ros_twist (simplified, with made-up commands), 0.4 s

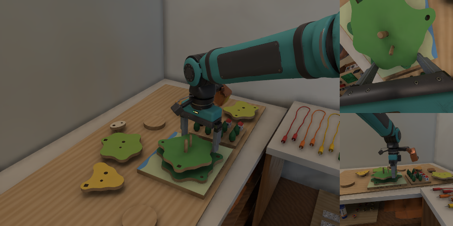R 710 -52 23, 0 0 -100, 97 24 0, 103. Camera 184 407 503, 73 -49 -49, -56 -83 -1

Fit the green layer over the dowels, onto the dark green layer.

twist: {linear: {x: -0.001, y: -0.001, z: -0.031}, angular: {x: 0.00, y: 0.00, z: 0.00}}
gripper: {position: 0.093}
